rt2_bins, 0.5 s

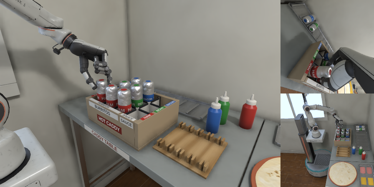R 456 37 1057, -9 -50 -86, 99 -17 0, 26, tips 23 35 177, 22 101 178, 9 64 89, -14 61 79, -31 60 72. Base. Camera 96 -541 1263, 67 64 -36, 69 -73 -1

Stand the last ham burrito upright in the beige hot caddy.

0 130 130 120 128 128 128 204 128 117 130 128 138 130 128 128 128 128 128 128 128 128 128 128 128 128
